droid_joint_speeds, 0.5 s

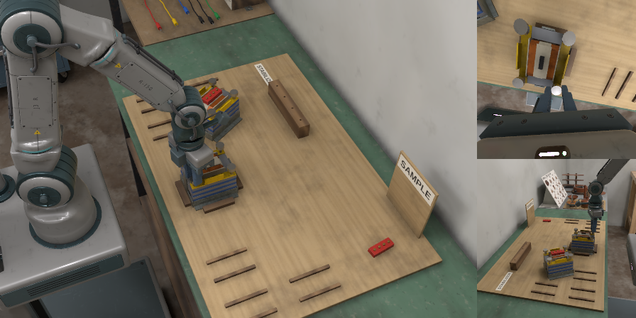R joints 17 5 10 139 -1 36 157, 365 -40 119, 0 0 -100, 29 -96 0, 20. Torso joints 456. Base. Camera 143 -849 1138, 25 61 -76, 92 -39 -1

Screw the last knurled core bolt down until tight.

[0.00, 0.00, 0.00, 0.00, 0.00, 0.00, 0.00, 0.68, 0.000, 0.000, 0.000, 0.000]
